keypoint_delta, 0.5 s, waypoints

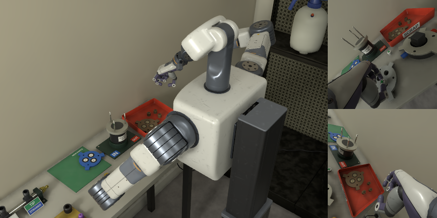R -3 1044 1547, 0 100 0, -97 0 25, 15, tips 17 26 106, 17 68 108, 6 44 74, -10 40 66, -21 39 59. L -59 1205 1218, 0 100 0, 72 0 -69, 5, tips 18 -32 107, 18 -60 109, 6 -45 63, -10 -43 56, -22 -42 50. Base. Camera 1227, -1 61 80, 100 1 0

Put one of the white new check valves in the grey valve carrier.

R500500500505500499496500501t500499500i500501500m500500500r500500500l501500500 L498503498496500504504500496t502482489i504520487m500500500r500500500l500500500
